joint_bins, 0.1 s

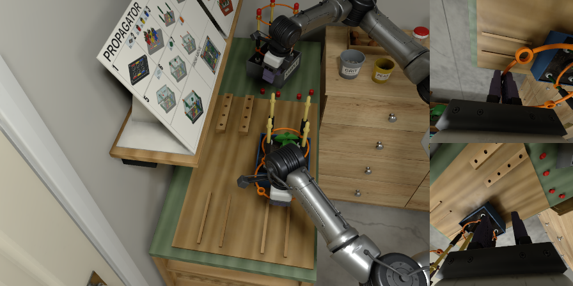R joints 122 61 -108 99 97 -92 75, 526 -390 287, 16 -8 -98, -62 -78 -4, 38. L joints 92 18 -79 82 90 -102 49, 574 50 220, 0 0 -100, -26 -97 0, 7. Torso joints 251. Base. Camera 726 545 1093, 1 -63 -77, -100 7 -7

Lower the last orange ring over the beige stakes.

123 134 125 126 124 133 134 103 138 124 126 122 137 125 128 1 127 128 128 128
